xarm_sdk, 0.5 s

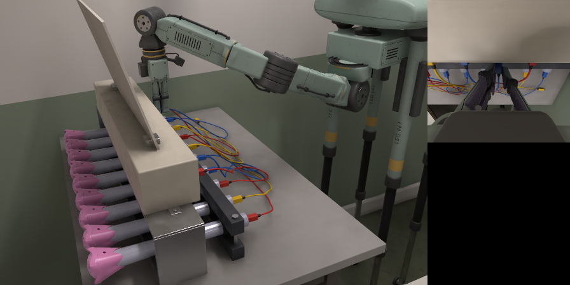R 775 -233 179, 0 0 -100, -19 -98 0, 12. Base. Camera 1235 771 600, -48 -75 -45, -83 56 -4
arm.set_servo_cartesian([775.0, -233.1, 179.4, 179.9, 0.3, -10.9])
arm.set_gripper_position(85)
base.move(0.0, 0.0, 0.0)

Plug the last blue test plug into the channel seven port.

arm.set_servo_cartesian([787.1, -234.1, 178.9, 180.3, 0.0, -10.4])
arm.set_gripper_position(1)
base.move(0.3, 0.0, 0.0)
